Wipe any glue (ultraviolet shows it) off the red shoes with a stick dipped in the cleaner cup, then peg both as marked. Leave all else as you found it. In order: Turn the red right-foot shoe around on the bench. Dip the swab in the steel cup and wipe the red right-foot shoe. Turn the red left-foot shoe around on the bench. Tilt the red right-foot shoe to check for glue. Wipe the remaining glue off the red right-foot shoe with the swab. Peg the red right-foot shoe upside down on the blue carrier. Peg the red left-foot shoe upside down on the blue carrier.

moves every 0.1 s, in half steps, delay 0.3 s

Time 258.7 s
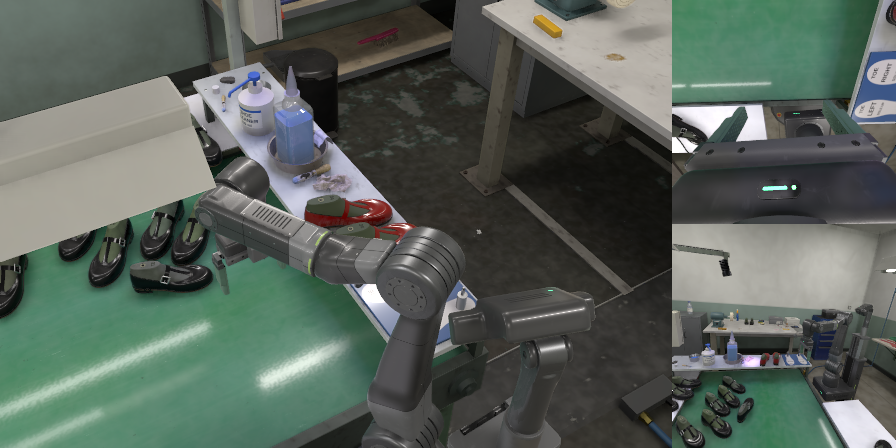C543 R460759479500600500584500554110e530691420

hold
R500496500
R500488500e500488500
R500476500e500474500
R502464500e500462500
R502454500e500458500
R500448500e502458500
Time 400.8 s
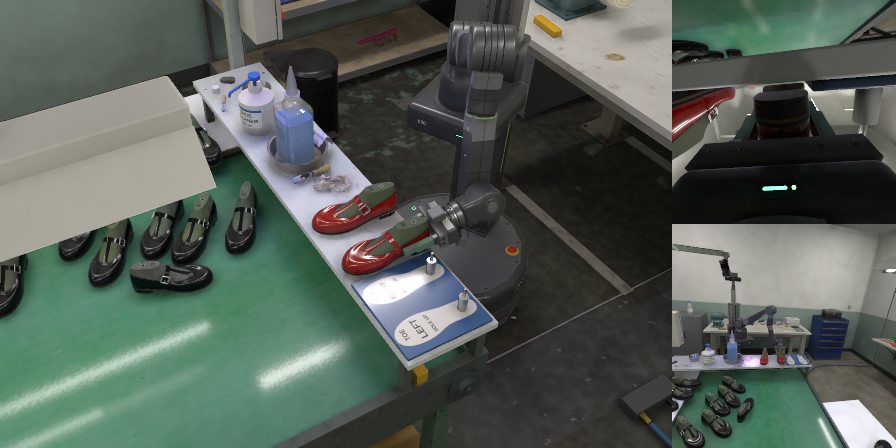C543 R534799547410522462539500408060e583702601

R440426578521508508500
R434442591531508507500
R429456597537510506500
R428462599540510506500
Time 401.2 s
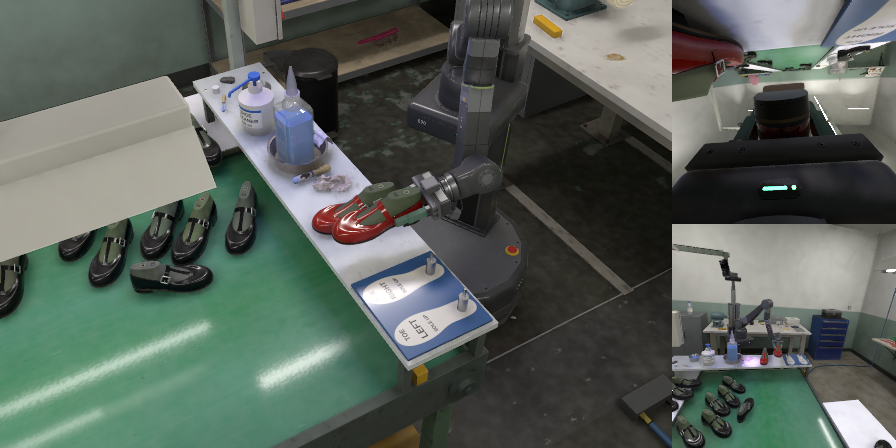C543 R525782558408521468535509407060e578686613

R428468599541510504500
R427470600541510504500
R428472599542510503500
R434476593539510500500
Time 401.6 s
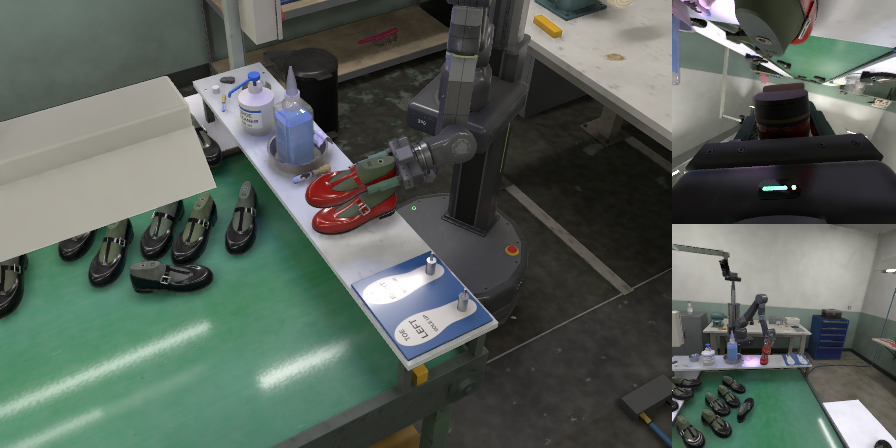C543 R510774578405527481528537411060e570675625

R444480580533508501500
R457484565527506500500
R472488544520504499500
R484490526514502500500
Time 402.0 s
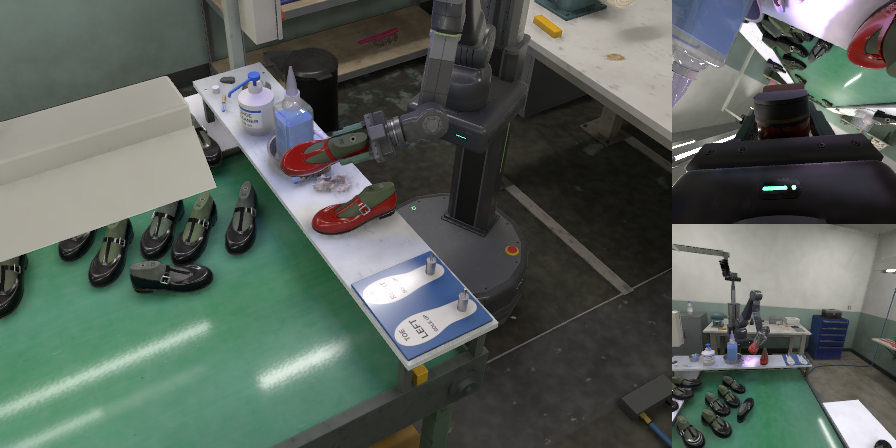C543 R495769598405530496523561424060e562669636

R495494511
hold
R502496501500500503500
hold
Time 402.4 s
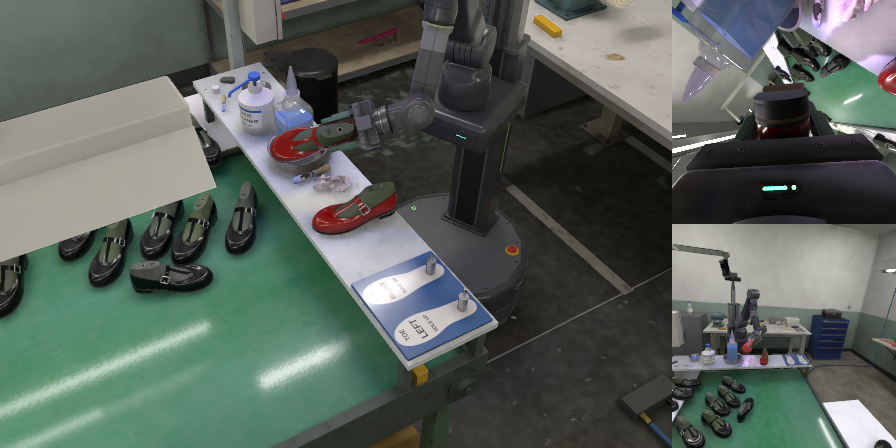C543 R491768604405532501522569431060e560668640

R502496501499500502500
R503496500490502503500
R505494496482504505500
R511494488469506505500
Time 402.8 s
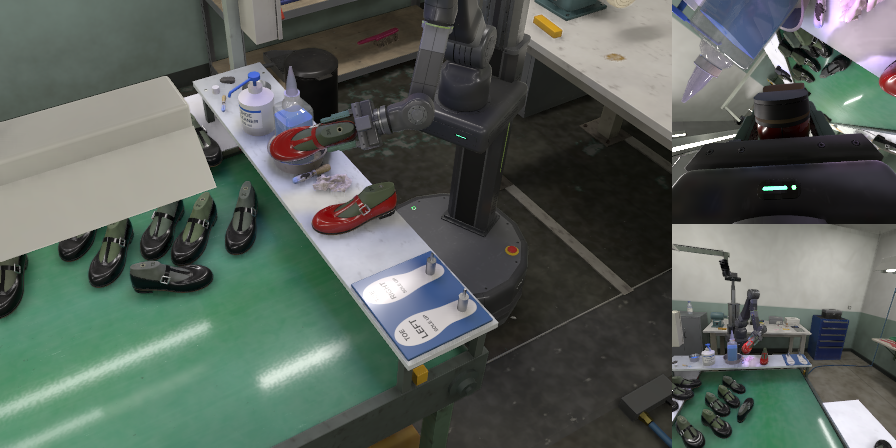C543 R491768604405531501522569431060e560668640

R515492479457508506500
R522490469441508507500
R530488457427508507500
R537486448412508507500
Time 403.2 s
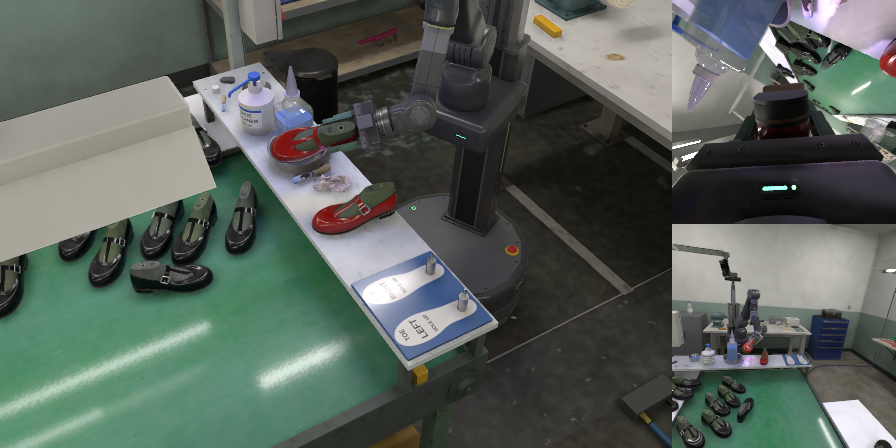C543 R492767602404529499517553417060e561668638

R540484440403506505500
R542484437398506502500
R543484435396504498500
R544484433395500497500
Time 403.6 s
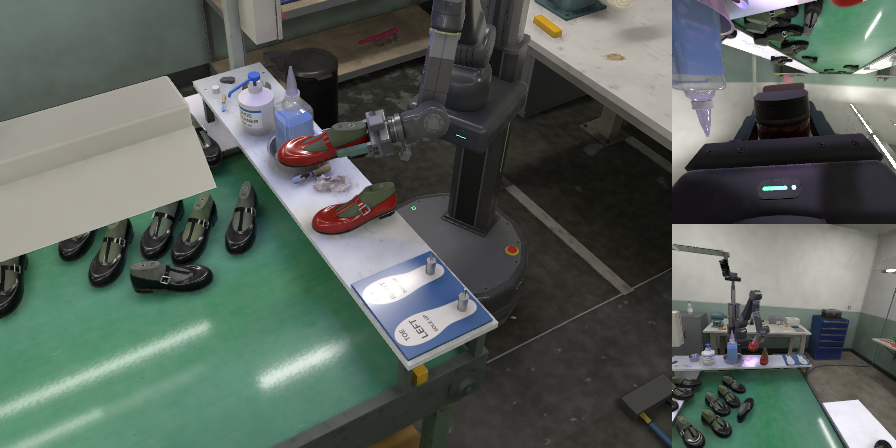C543 R500765590403521488511494401060e565670633

R546484435394498494500
R546486435395496490500
R546486435396494488500
R546488435395490485500
